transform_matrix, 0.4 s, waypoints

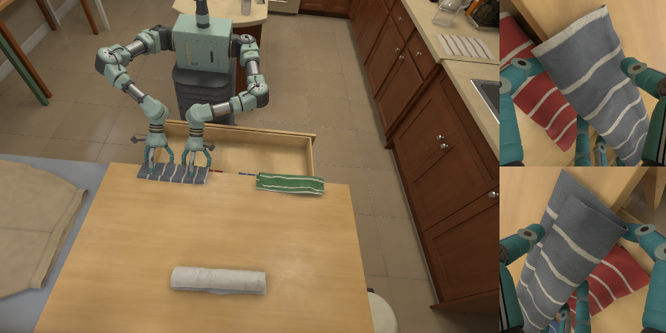R 675 -115 860, 61 0 -79, -79 1 -61, 97, tips 0 -56 147, 49 28 147, -49 28 147. L 675 54 861, 61 0 -79, 79 -1 61, 95, tips 0 56 147, 48 -28 147, -48 -28 147. Base. Camera 1331 276 1848, -58 2 -82, -7 99 7
right matrix: -0.006 -0.794 0.607 0.675 -1.000 0.007 -0.002 -0.115 -0.003 -0.607 -0.794 0.860; gripper: 0.097; thumb: 0.000 -0.056 0.147; index: 0.049 0.028 0.147; middle: -0.049 0.028 0.147
left matrix: 0.003 0.792 0.611 0.675 1.000 -0.006 0.002 0.054 0.005 0.611 -0.792 0.861; gripper: 0.095; thumb: 0.000 0.056 0.147; index: 0.048 -0.028 0.147; middle: -0.048 -0.028 0.147
base: 0.000 0.000 0.000

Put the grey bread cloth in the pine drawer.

right matrix: -0.006 -0.793 0.609 0.685 -1.000 0.007 -0.002 -0.115 -0.003 -0.609 -0.793 0.859; gripper: 0.098; index: 0.049 0.029 0.147
left matrix: 0.006 0.798 0.603 0.685 1.000 -0.004 -0.004 0.054 -0.001 0.603 -0.798 0.860; gripper: 0.096
